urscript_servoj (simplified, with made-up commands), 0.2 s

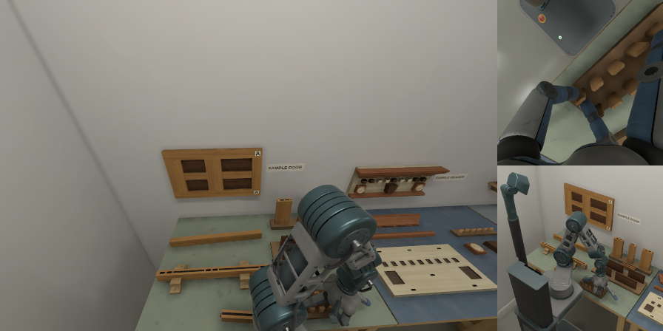R joints -30 107 12 143 0 26 -77, 259 -153 46, 0 0 -100, 100 0 0, 11, tips 0 -16 157, 124 0 138, 0 14 158, -124 0 138. Torso joints 588. Base. Camera 30 158 784, 85 -5 -52, -5 -100 0
servoj([-0.5244, 1.8627, 0.2021, 2.4923, 0.0019, 0.4518, -1.3439])
rq_move(237)
set_thumb([0.000, -0.016, 0.157])
set_index([0.124, 0.000, 0.138])
set_middle([0.000, 0.014, 0.158])
set_ring([-0.124, 0.000, 0.138])
set_torso([0.588])
set_base([0.000, 0.000, 0.0000])

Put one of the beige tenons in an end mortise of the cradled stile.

servoj([-0.5278, 1.8625, 0.2002, 2.4941, 0.0023, 0.4499, -1.3406])
rq_move(250)
set_thumb([0.000, -0.012, 0.157])
set_middle([0.000, 0.009, 0.158])
set_base([0.000, 0.000, 0.0005])
